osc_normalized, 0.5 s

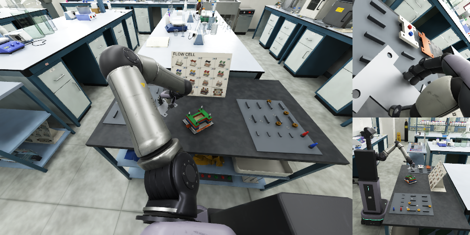R 157 -584 125, 10 -6 -99, 83 -55 11, 41, tips 12 12 104, 20 65 105, 6 67 105, -8 36 47. Base. Head -86 49. Camera 55 -81 603, 5 -66 -75, -100 -7 0

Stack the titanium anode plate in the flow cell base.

[-0.726, 0.060, 0.038, 0.077, 0.074, -0.325, 0.34, 0.000, 0.000, 0.000, 0.000, 0.000, 0.000, 0.000, 0.000, 0.000, 0.000, 0.000, 0.000, 0.000, 0.000, 0.000, 0.000, 0.000]
